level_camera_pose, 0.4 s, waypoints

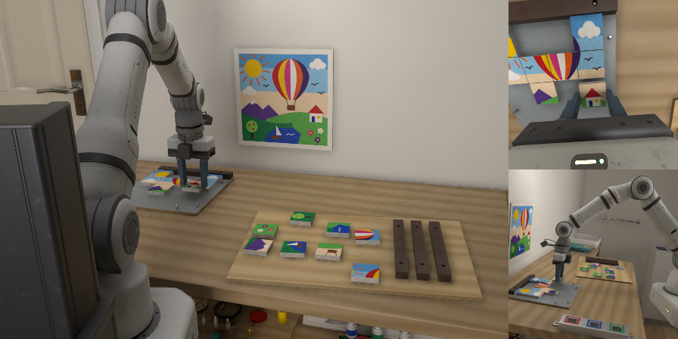R -175 514 1329, -1 100 0, 94 0 -33, 47. Base. Camera 561, -1 34 94, 100 4 0
R456629582499600500594500467047 B500500500

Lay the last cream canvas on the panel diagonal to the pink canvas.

R456633583500600500594500467041
